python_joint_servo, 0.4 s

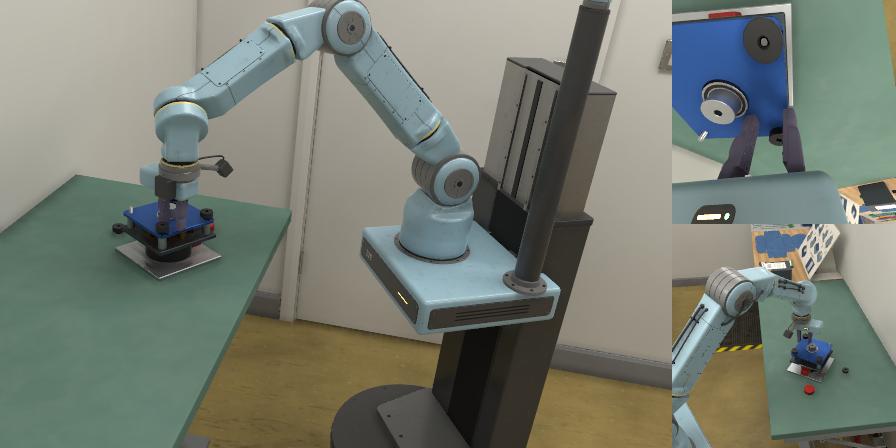R joints 0 38 13 85 -28 68 -38, 626 84 98, 0 0 -100, -58 81 0, 29. Torso joints 475. Base. Camera 824 1254 692, -35 -83 -44, -93 34 11
arm.servo_j([-0.001, 0.669, 0.235, 1.487, -0.497, 1.178, -0.667])
arm.gripper.move(0.029)
torso.move(0.475)
base.move(0.000, 0.000, 0.000)

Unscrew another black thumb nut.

arm.servo_j([-0.005, 0.673, 0.234, 1.481, -0.499, 1.184, -0.665])
arm.gripper.move(0.000)
base.move(0.000, 0.000, 0.001)
